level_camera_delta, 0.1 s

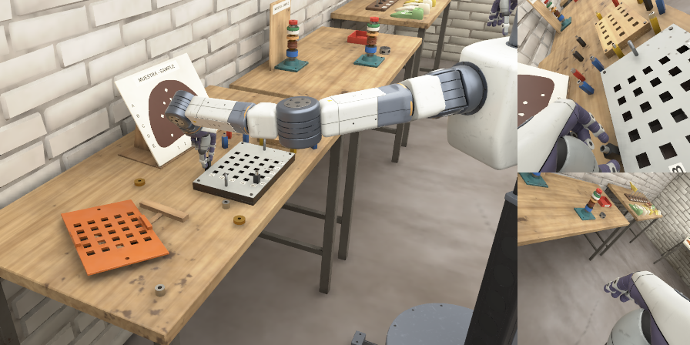R 772 398 1666, 0 100 0, 2 0 100, 96, tips 15 -12 123, 21 106 124, 4 106 125, -13 107 122, -28 104 102. L -143 684 1285, 0 100 0, -29 0 -96, 14, tips 15 -26 124, 15 -67 126, 6 -43 74, -10 -40 66, -21 -39 59. Base. Camera 726, 0 49 87, 100 0 0

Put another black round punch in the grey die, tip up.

R500500500 L500500500500500500499t499498500i500503500m500500500r500500500l500500500 B500500500
